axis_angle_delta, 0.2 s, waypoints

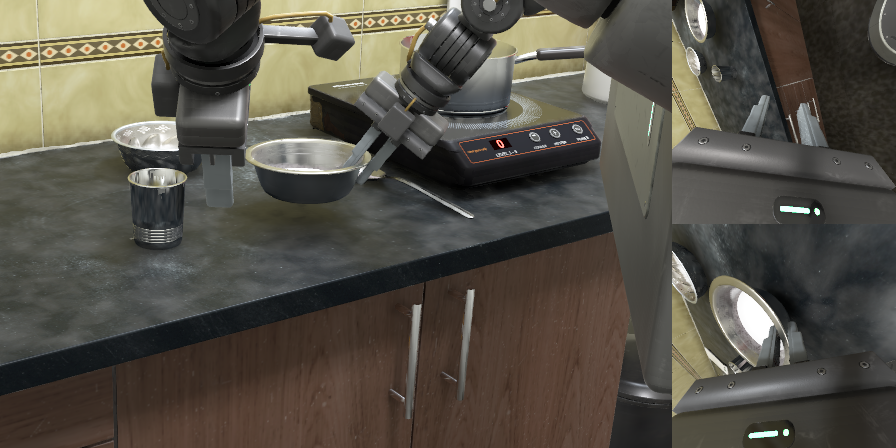R 383 -718 74, 55 -5 -83, -83 7 -55, 12. L 425 -165 247, 9 -55 -83, -14 82 -56, 40. Camera 217 661 531, 13 -92 -36, -99 -16 5

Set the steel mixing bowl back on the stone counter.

right position: 0.0 -0.1 -2.3; rotation: 0.38 -0.64 -0.67 0.8; gripper: 0.0
left position: 0.0 0.0 0.0
